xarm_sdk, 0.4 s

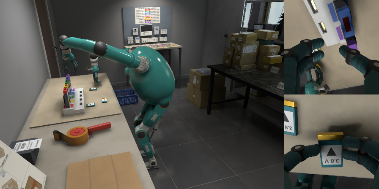R 452 -62 52, 1 11 -99, 22 -97 -11, 32, tips 0 -26 129, 12 23 130, -12 23 130. L 584 200 231, -1 -18 -98, 98 -21 2, 24, tips 0 21 145, 12 -20 146, -12 -20 146. Base. Camera 160 1725 637, -6 -92 -38, -100 8 -3
right.set_servo_cartesian([451.6, -61.8, 51.8, -173.8, -1.8, 12.7])
right.set_gripper_position(218)
right.move_thumb(0.0, -26.1, 129.4)
right.move_index(11.5, 23.4, 130.3)
right.move_middle(-11.5, 23.3, 130.4)
left.set_servo_cartesian([583.8, 200.2, 230.7, 178.6, 10.2, 77.7])
left.set_gripper_position(164)
left.move_thumb(0.0, 21.4, 145.4)
left.move_index(11.5, -20.1, 146.2)
left.move_middle(-11.5, -20.0, 146.2)
base.move(0.0, 0.0, 0.0)

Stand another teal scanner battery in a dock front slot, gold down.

right.set_servo_cartesian([467.6, -4.2, 98.8, -160.4, 10.8, -27.6])
right.set_gripper_position(119)
right.move_thumb(0.0, -20.2, 127.1)
right.move_index(11.5, 18.5, 128.3)
right.move_middle(-11.5, 18.3, 128.4)
left.set_servo_cartesian([530.5, 172.1, 204.7, 156.7, 17.0, 33.4])
left.set_gripper_position(162)
left.move_index(11.5, -20.3, 146.1)
left.move_middle(-11.5, -20.3, 146.2)
base.move(0.0, -0.1, 0.0)
